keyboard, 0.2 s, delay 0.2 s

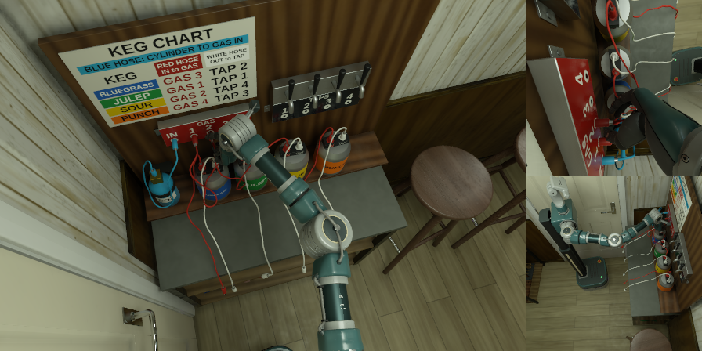R -148 935 548, -73 50 46, 47 86 -20, 30, tips 15 24 124, 24 69 125, 6 69 125, -10 41 65, -22 40 58. Base. Camera 2057, 0 91 42, 100 0 0

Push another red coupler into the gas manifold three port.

> d2 r2 s3 z2 little 1 -1 0
